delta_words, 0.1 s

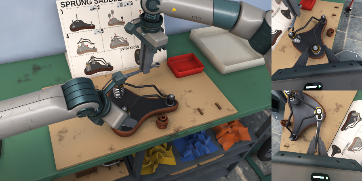R 74 557 633, 0 100 0, -54 0 84, 12. L 9 598 445, 38 82 43, 75 0 -66, 64. Base. Camera 676, 5 73 68, 100 -8 0

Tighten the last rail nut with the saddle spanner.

R up 1 close 12 L right 0 B500500500
